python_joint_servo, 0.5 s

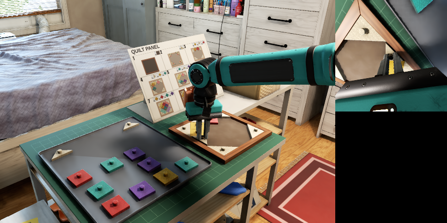R joints -9 5 101 0 74 35, 692 95 892, 0 0 -100, 44 90 0, 13. Camera 92 699 1411, 71 -54 -45, -61 -79 -1
arm.servo_j([-0.150, 0.085, 1.769, -0.005, 1.284, 0.605])
arm.gripper.move(0.013)

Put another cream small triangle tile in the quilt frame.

arm.servo_j([-0.156, 0.094, 1.767, -0.005, 1.277, 0.611])
arm.gripper.move(0.010)
